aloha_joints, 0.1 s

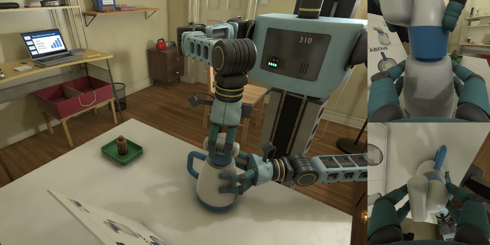R joints 91 6 -85 70 -91 95 38, 506 27 189, 1 0 -100, -89 -45 -1, 59, tips 18 -37 131, 19 38 131, -19 38 131, -19 -37 131. L joints 6 37 -44 108 -146 -5 -94, 495 26 102, 71 -71 0, -71 -71 -1, 69, tips 19 42 131, 19 -43 131, -19 -56 131, -19 56 131. Torso joints 648. Base. Camera 882 265 522, -61 -60 -52, -71 71 1
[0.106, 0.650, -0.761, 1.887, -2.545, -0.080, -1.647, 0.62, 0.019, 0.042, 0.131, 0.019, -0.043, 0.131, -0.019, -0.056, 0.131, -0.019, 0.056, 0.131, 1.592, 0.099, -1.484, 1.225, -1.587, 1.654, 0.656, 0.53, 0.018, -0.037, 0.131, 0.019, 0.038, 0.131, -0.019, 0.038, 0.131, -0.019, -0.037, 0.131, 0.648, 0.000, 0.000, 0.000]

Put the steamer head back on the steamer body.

[0.102, 0.651, -0.757, 1.890, -2.542, -0.075, -1.644, 0.49, 0.019, 0.015, 0.127, 0.017, -0.002, 0.122, -0.021, -0.017, 0.130, -0.021, 0.020, 0.130, 1.588, 0.103, -1.483, 1.225, -1.581, 1.661, 1.044, 0.40, 0.018, -0.012, 0.125, 0.019, 0.000, 0.119, -0.019, -0.001, 0.119, -0.019, 0.002, 0.119, 0.648, 0.000, 0.000, 0.000]
